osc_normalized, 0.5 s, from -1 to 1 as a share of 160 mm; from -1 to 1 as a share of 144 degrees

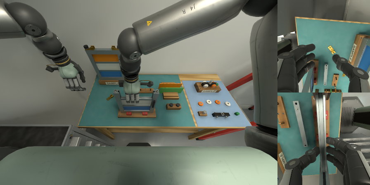R 395 33 213, -4 1 -100, -100 -4 4, 10, tips 0 -16 144, 23 13 146, 0 11 146, -23 10 146. L 464 326 245, 0 -1 -100, 100 -1 0, 40, tips 0 29 145, 23 -28 147, 0 -28 146, -23 -27 146. Base. Head 0 55. Camera 127 1 647, 57 0 -82, 0 -100 0

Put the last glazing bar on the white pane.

[-0.001, 0.000, 0.005, 0.000, 0.000, 0.000, 0.83, 0.000, -0.146, 0.064, 0.000, 0.080, 0.026, 0.000, 0.093, 0.037, 0.000, 0.093, 0.037, 0.000, 0.000, 0.000, 0.000, 0.000, 0.000, 0.36, 0.000, 0.000, 0.000, 0.000, 0.000, 0.000, 0.000, 0.000, 0.000, 0.000, 0.000, 0.000, 0.000, 0.000, 0.000, 0.000, 0.000]
